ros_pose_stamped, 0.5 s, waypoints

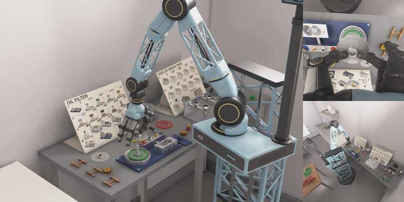R 303 -397 161, 0 1 -100, 97 26 1, 23, tips 0 -26 159, 30 95 176, 0 20 160, -30 95 176. Base. Camera 1289 1243 1209, -50 -76 -41, -84 54 1
pose: {position: {x: 0.3032, y: -0.3974, z: 0.1608}, orientation: {x: -0.610, y: -0.793, z: -0.004, w: 0.001}}
gripper: {position: 0.0233}
thumb: {thumb_x: 0.0000, thumb_y: -0.0263, thumb_z: 0.1588}
index: {index_x: 0.0303, index_y: 0.0953, index_z: 0.1757}
middle: {middle_x: 0.0000, middle_y: 0.0202, middle_z: 0.1603}
ring: {ring_x: -0.0303, ring_y: 0.0951, ring_z: 0.1759}
base: {forward: 0.0000, left: 0.0000, turn_left: 0.000}

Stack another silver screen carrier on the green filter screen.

pose: {position: {x: 0.3038, y: -0.3990, z: 0.0841}, orientation: {x: -0.610, y: -0.792, z: 0.011, w: 0.002}}
gripper: {position: 0.0084}
thumb: {thumb_x: 0.0000, thumb_y: -0.0163, thumb_z: 0.1537}
index: {index_x: 0.0303, index_y: 0.0954, index_z: 0.1756}
middle: {middle_x: 0.0000, middle_y: 0.0044, middle_z: 0.1523}
ring: {ring_x: -0.0303, ring_y: 0.0949, ring_z: 0.1760}
base: {forward: 0.0001, left: 0.0000, turn_left: 0.000}
